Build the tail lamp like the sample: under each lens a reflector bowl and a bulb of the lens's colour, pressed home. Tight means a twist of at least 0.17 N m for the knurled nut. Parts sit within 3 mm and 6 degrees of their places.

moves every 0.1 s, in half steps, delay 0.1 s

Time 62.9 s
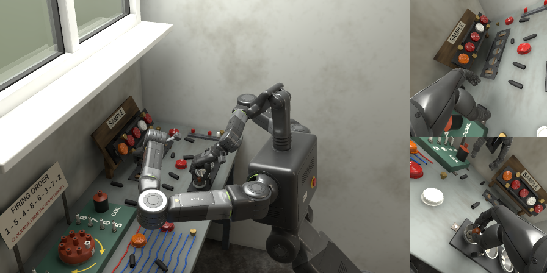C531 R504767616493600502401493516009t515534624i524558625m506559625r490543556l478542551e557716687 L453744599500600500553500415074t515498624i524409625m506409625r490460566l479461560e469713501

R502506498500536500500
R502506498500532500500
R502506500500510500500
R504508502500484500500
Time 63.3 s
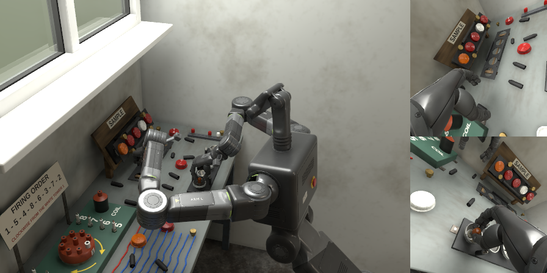C531 R504768616493600503407493536009t515534624i524558625m506559625r490543556l478542551e551718683 L453744599500600500553500415074t515498624i524409625m506409625r490460566l479461560e469713501

R504508502500468498500
R504508502500468498500
R502508502500490500500
R504508500500512500500
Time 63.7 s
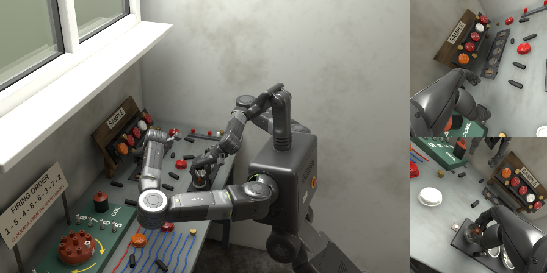C531 R504769616493600501402493519009t515534624i524558625m506559625r490543556l478542551e556718686 L453744599500600500553500415074t515498624i524409625m506409625r490460566l479461560e469713501

R504508500500516498500
hold
hold
hold
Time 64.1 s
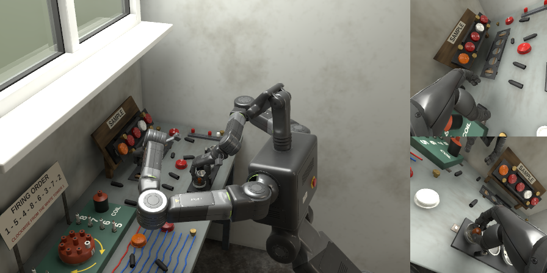C531 R504769616493600502404493526009t515534624i524558625m506559625r490543556l478542551e554718685 L453744599500600500553500415074t515498624i524409625m506409625r490460566l479461560e468713501

Rt503527489i497485494m500486494
R504510500t503529488i496484494
R504514500i496484493
R504518500m499486493
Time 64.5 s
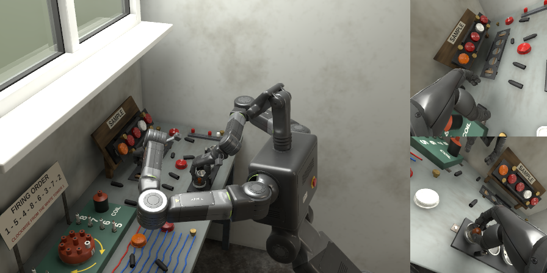C531 R504769616493600502404492526009t515534624i523558625m506559625r490543556l478542551e554718685 L453744599500600500553500415074t515498624i524409625m506409625r490460566l479461560e468713501

R504520502
R506520502
R506520502t504530487i498485494
hold
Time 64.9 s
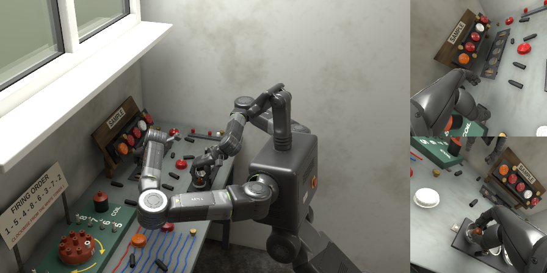C531 R504770616492600502404492526009t514534624i523558625m506559625r490543556l478542551e554719685 L453744598500600500553500415074t515498624i524409625m506409625r490460566l479461560e468713501

hold
hold
hold
R504520502
R504522502
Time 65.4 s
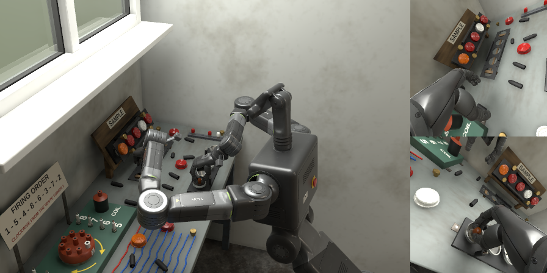C531 R504770616492600502404492526008t514535624i525557625m506559625r490543556l478542551e554719685 L453744599500600500553500415074t515498624i524409625m506409625r490460566l479461560e468713501

R504524502
R506526502
R506526502
R504520500
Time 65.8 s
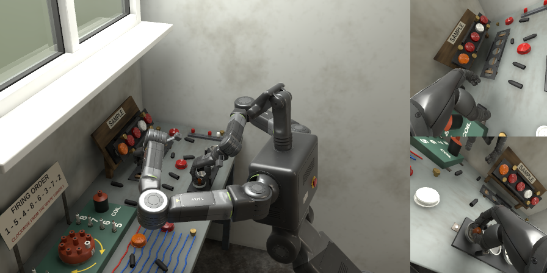C531 R504771616492600502404492526008t514535623i525557625m506560625r490543556l478542551e554719685 L453744599500600500553500415074t515498624i524409625m506409625r490460566l479461560e468713501

hold
hold
R504514502
R504510502
R502506500
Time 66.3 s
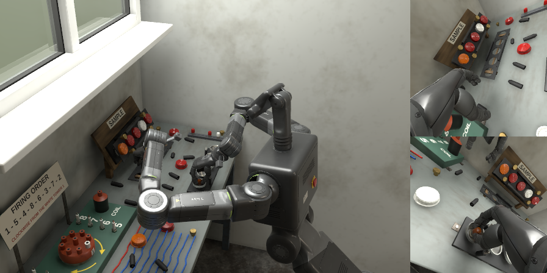C531 R504771616492600502404492526008t514535623i525557625m506560625r490543556l478542551e554719685 L453744599500600500553500415074t515498624i524409625m506409625r490460566l479461560e468713501

R502500500
R502496500t504530487m499484493
R502492500
hold
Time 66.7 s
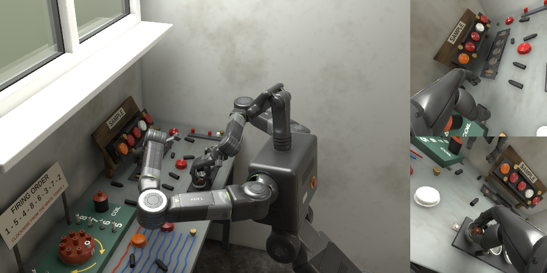C531 R504770616494600502404493526008t514535624i525557625m506560625r490543556l478542551e554719685 L453744599500600500553500415074t515498624i524409625m506409625r490460566l479461560e468713501

hold
R502496500t503523491i497488496m500488495
Rt501508498i499496499m500496499
Rt500499500i500501500m500501500
R502494500i500501500
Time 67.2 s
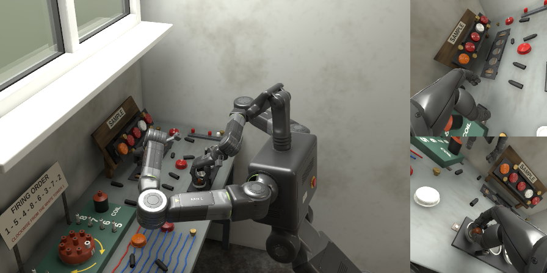C531 R504770616494600502404493526010t515534624i525558626m506560626r490543556l478542551e554719685 L453744599500600500553500415074t515498624i524409625m506409625r490460566l479461560e469712501

R502484500t500499499i500502499m500502499
R502472502t500499499i500502499m500502499
R502456516500508500500t500495500i500506500m500505500r500499501l500499501
R499448536500516500500t500492500i499508500m500507500r500499502l500500503
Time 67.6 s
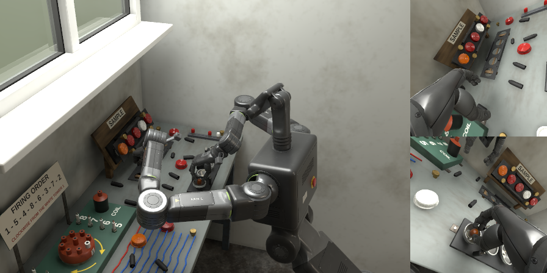C531 R504766617494600502404493527015t515532623i525561625m506563625r490543556l478542551e554717685 L453744599500600500553500415074t515498624i524409625m506409625r490460566l479461560e469713501

R496454566498526500500t500493501m500505500r500500505l500499504
R493470594498532498500r500499504l501497504
R493484610498534498500i499501500r500498507l501498505
R493492612498534498500t501500500r500499505
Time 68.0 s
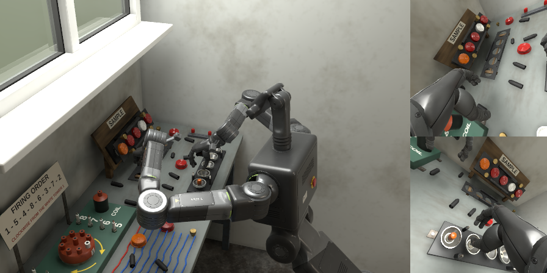C531 R502759631495600502410494544029t514524624i524568625m506569625r490541561l478539556e562712689 L453744599500600500553500415074t515498624i524409625m506409625r490460566l479461560e469713501

R493498612498536500500r500500504l500500502
R493500612498536500500l500500502
R493500612498536500500e550498515
R493498610498536498500
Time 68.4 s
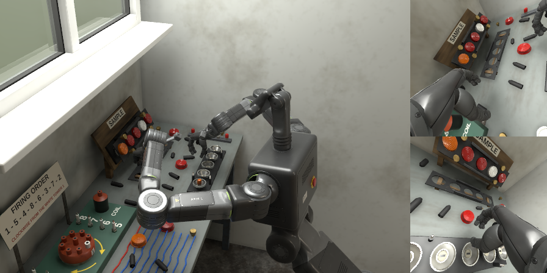C531 R501758654496600501424496565029t515525624i524568625m506569625r490541566l479539559e575713695 L453744599500600500553500415074t515498624i524409625m506409625r490460566l479461560e469713501

R493496610500536498500
R493498610500536498500
R493498610500534500500
R493498610500534500500
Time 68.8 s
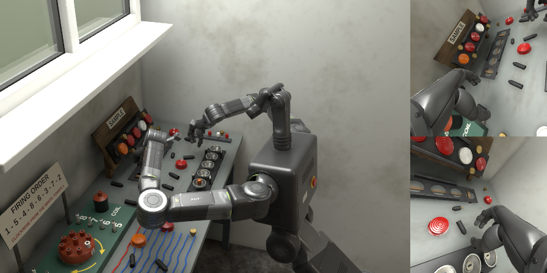C531 R499758677498600501443498582029t515525624i524568625m506569625r490541566l479539560e582713697 L453744599500600500553500415074t515498624i524409625m506409625r490460566l479461560e469713501

R493498610500536500500
R493498608500536498500
R491498610500536498500
R491498610500534498500
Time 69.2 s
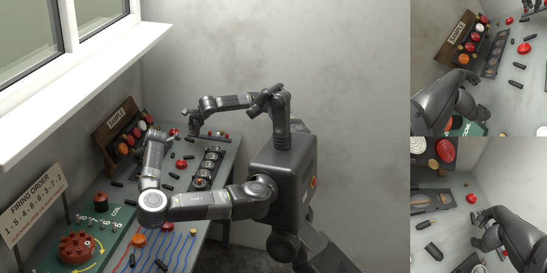C531 R497758700499600500465499594029t515525624i524568625m506569625r490541566l479539560e583713698 L453744599500600500553500415074t515498624i524409625m506409625r490460566l479461560e469713501

R491502608500534500500
R493506606500534500500
R493518592502532500500
R494528574502528498500
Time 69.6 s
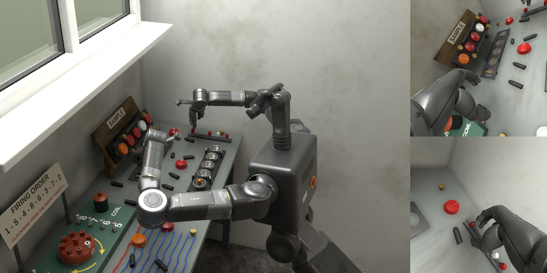C531 R495760722500600499488501599029t515525624i524568625m506569625r490541566l479539560e579714697 L453744599500600500553500415074t515498624i524409625m506409625r490460566l479461560e469713501

R497530542502518500500
R500526516502508500500
R500514500
hold
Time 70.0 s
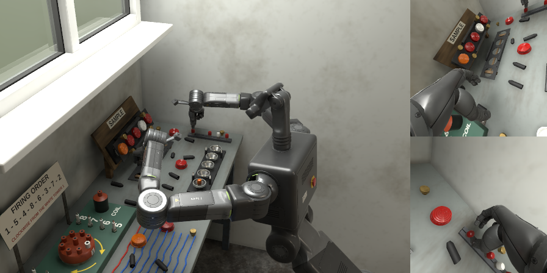C531 R494766730500600500499500600029t515525624i524568625m506569625r490541566l479539560e574716695 L453744599500600500553500415074t515498624i524409625m506409625r490460566l479461560e469713501

hold
R500496498500502500500
hold
hold
R502508496506500500500t500505500i500497500m500495500
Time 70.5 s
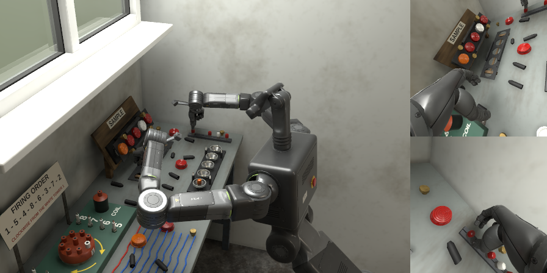C531 R494766730500600500500500600029t515525624i524568625m506569625r490541566l479539560e573717695 L453744599500600500553500415074t515498624i524409625m506409625r490460566l479461560e469713501

R502518496512500500500
R502526496i500496500m500495500
R500524496506498500500t500504500i500496500m500495500
R500518496t500504500i500496500m500495500
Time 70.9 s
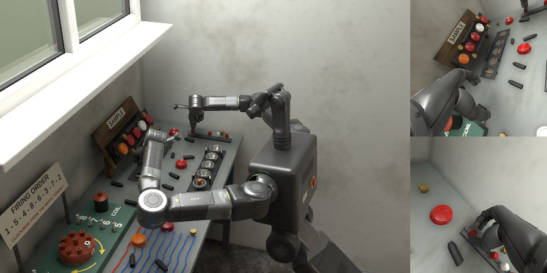C531 R494769730500600505500495600020t515529624i524565625m506564625r490541566l479539560e574718695 L453744599500600500553500415074t515498624i524409625m506409625r490460566l479461560e469713501

R502510498t500504500i500496500m500495500
Rt500504500i500496500m500495500
Rt500501499i500501500m500499499
Rt501510497i499497499m500496498r500500499l500500499
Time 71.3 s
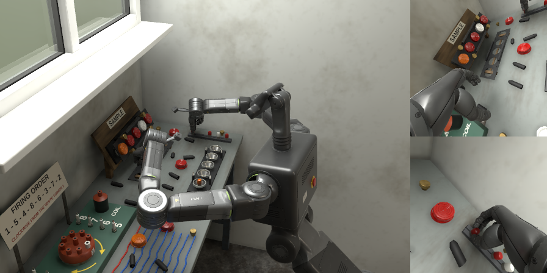C531 R494772730500600506500494600013t515532625i524561625m506559626r490541566l479539560e574719695 L453744599500600500553500415074t515498624i524409625m506409625r490460566l479461560e469713501

Rt502519493i498493497m500493496r500500497l501500497
Rt502524491i498489496m499489495
Rt502522492r500500497l501501497
Ri498488496r500500497
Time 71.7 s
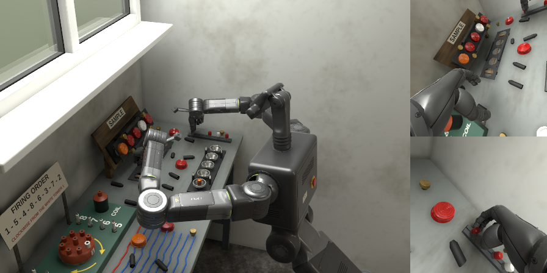C531 R494772730500600506499494600010t516535624i523561625m506558625r490541563l479539557e574719695 L453744599500600500553500415074t515498624i524409625m506409625r490460566l479461560e469713501

Rl500500498
Rr499500497l500500498
hold
Rt501521492r500501497l500501498
R502492500
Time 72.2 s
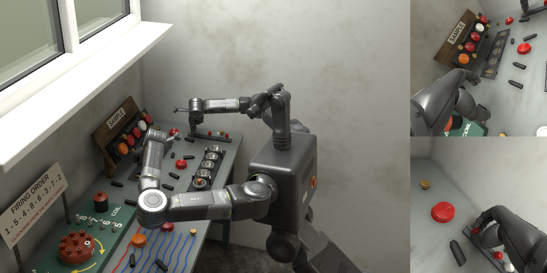C531 R494772730500600506499494600010t516535624i523561625m505557625r490540559l479540554e574719695 L453744599500600500553500415074t515498624i524409625m506409625r490460566l479461560e469713501

R502482500r500501498l500501498
R502462496500494500500
R502442490500482500500
R507432478498472500500r500501499l500501499
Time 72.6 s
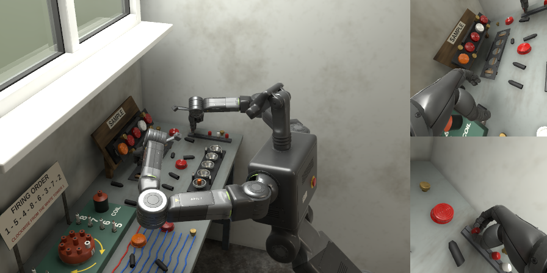C531 R494769730500600506498494600009t516535624i523561625m505558625r490542557l478541552e574718695 L453744599500600500553500415074t515498624i524409625m506409625r490460566l479461560e469713501

R511436460498466500500
R514450444498462500500
R516464434498460500500
R518476429498460500500e544486507
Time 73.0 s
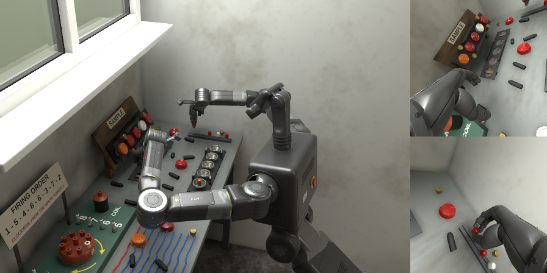C531 R496757723499600505476495597009t516535624i523561625m505558625r490542556l478542551e582714697 L453744599500600500553500415074t515498624i524409625m506409625r490460566l479461560e469713501

R518484425498462500500
R518490423498462500500
R520496423498462500500
R518498425498462500500
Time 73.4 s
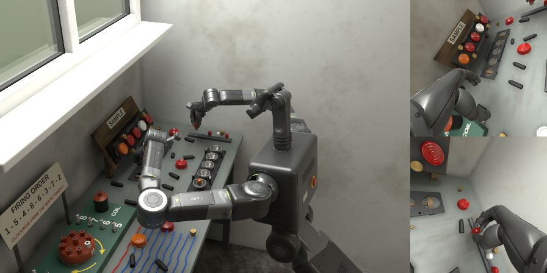C531 R499754708498600504450495587009t516535624i523561625m505558625r490542556l478542551e591712699 L453744599500600500553500415074t515498624i524409625m506409625r490460566l479461560e469712501

R520498423498460500500
R520498423498460502500
R520498425498462502500
R518498425500462500500
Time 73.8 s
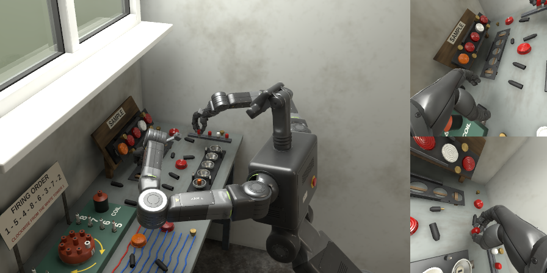C531 R503754693496600502429496570009t516535624i523561625m505558625r490542556l478542551e598713699 L453744599500600500553500415074t515498624i524409625m506409625r490460566l479461560e469712501

R518498425500462500500t500521492m500491496r499501500
R518498423498460502500
R520498425498462502500
R520498425500462502500
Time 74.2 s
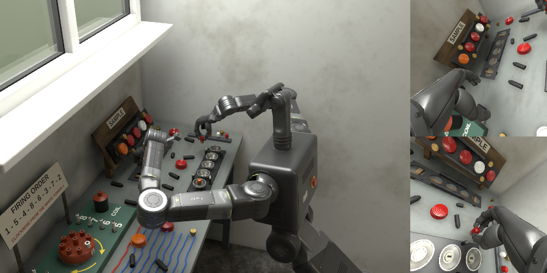C531 R507754678495600501412495548009t515535624i523561625m505558625r490543556l478542551e603713700 L453744599500600500553500415074t515498624i524409625m506409625r490460566l479461560e469712501

R518500425500462500500
R518506423500460500500
R518512425500460502500
R518524435500464502500
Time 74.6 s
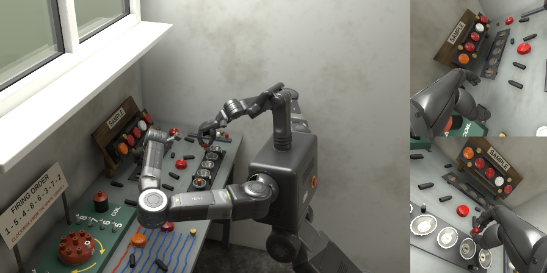C531 R511755662494600500403495523009t515535624i523561625m505558625r489543556l478542551e604714700 L453744599500600500553500415074t515498624i524409625m506409625r490460566l479461560e469712501

R513538452500470502500e504508500
R509546468498478502500
R504538486
R502524496
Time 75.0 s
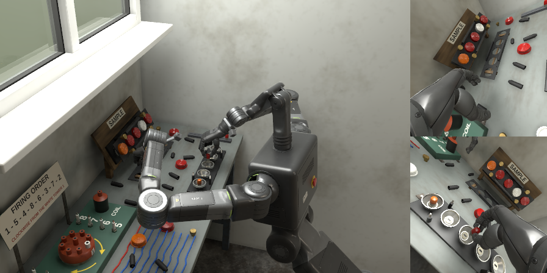C531 R513762652493600499400493501009t515535624i523561625m505558625r489543556l478542551e605716700 L453744599500600500553500415074t515498624i524409625m506409625r490460566l479461560e469713501

R500510498500500500500
hold
hold
hold
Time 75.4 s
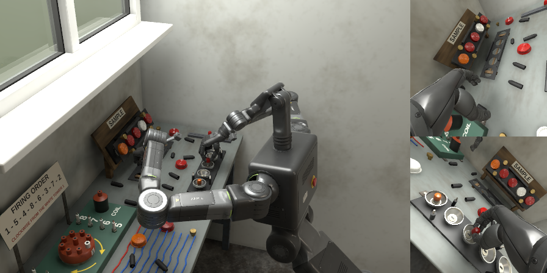C531 R513765652493600498400493500009t515535624i523561625m505558625r489543556l478542551e605717700 L453744599500600500553500415074t515498624i524409625m506409625r490460566l479461560e469712501

R502502500502488502500
R502506500502480502500
R502510500502482502500
R502508498
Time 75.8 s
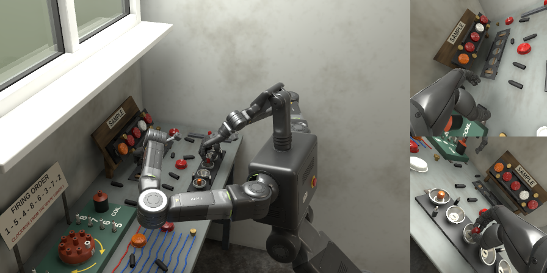C531 R513766652492600498401492491009t515535624i523561625m505558625r489543556l478542551e606718699 L453744599500600500553500415074t515498624i524409625m506409625r490460566l479461560e469712501

R502510498500508500500
R502508498500526500500
R502506498500536500500
R502506498500534500500
